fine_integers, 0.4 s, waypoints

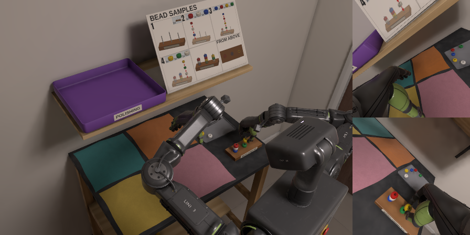R 403 -354 70, -1 1 -100, 100 0 -1, 8, tips 15 30 124, 15 62 125, 7 45 63, -10 42 56, -22 42 51. L 488 -62 234, 0 0 -100, -100 0 0, 96, tips 15 12 123, 21 -106 124, 4 -106 125, -13 -107 122, -28 -104 102. Base. Camera -127 656 1119, 53 -55 -65, -71 -70 2
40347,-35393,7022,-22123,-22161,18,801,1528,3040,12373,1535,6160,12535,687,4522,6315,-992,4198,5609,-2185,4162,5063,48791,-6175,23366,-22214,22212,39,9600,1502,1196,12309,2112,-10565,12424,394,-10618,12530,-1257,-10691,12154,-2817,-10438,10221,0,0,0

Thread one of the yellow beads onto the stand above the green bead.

40316,-35433,6600,-22226,-22060,-45,0,1593,4161,12042,1731,5063,12166,683,4529,6314,-948,4079,5744,-2149,4165,5048,48755,-6186,23375,-22208,22222,15,9600,1502,1196,12309,2112,-10565,12424,394,-10618,12530,-1257,-10691,12154,-2817,-10438,10221,0,0,0
